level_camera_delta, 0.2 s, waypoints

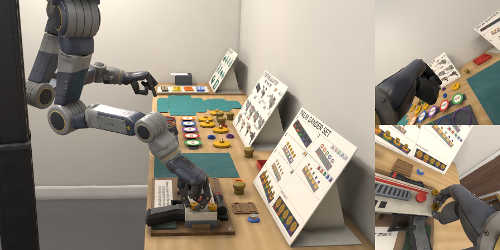R 21 548 1169, -1 100 0, 96 1 -29, 15, tips 15 33 123, 24 65 125, 6 62 124, -10 43 56, -22 41 51. L -128 394 1843, 64 76 4, -76 65 -4, 0, tips 21 -44 80, 17 -48 124, 6 -44 74, -10 -40 66, -22 -39 59. Base. Camera 614, 0 27 96, 100 -1 0

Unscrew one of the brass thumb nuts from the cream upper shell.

R501499501500454499486t504517494i498490497m500495498r500500500l501499500 L500500500t500500501i500500500m500500500r500500500l500500500 B500500500
